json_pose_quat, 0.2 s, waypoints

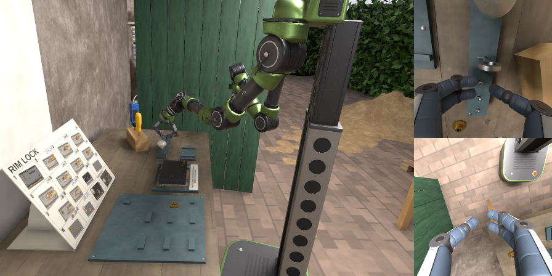R 325 -470 182, -1 0 -100, -8 100 0, 16, tips 0 -17 146, 12 16 147, -12 16 146. L 640 -117 49, 13 4 -99, 94 30 13, 18, tips 0 18 130, 12 -16 130, -12 -17 131. Base. Camera 65 1178 616, 23 -90 -37, -96 -27 6
{"right": {"position": [0.325, -0.470, 0.182], "rotation": [0.003, 0.040, -0.999, -0.001], "gripper": 0.016, "thumb": [0.000, -0.017, 0.146], "index": [0.012, 0.016, 0.147], "middle": [-0.012, 0.016, 0.146]}, "left": {"position": [0.640, -0.117, 0.049], "rotation": [0.038, 0.588, 0.806, 0.055], "gripper": 0.018, "thumb": [0.000, 0.018, 0.130], "index": [0.012, -0.016, 0.130], "middle": [-0.012, -0.017, 0.131]}, "base": [0.000, 0.000, 0.000]}

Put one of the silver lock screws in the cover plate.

{"right": {"middle": [-0.012, 0.015, 0.146]}, "left": {"position": [0.640, -0.117, 0.043], "rotation": [0.039, 0.588, 0.806, 0.055], "index": [0.012, -0.017, 0.130], "middle": [-0.012, -0.017, 0.130]}}
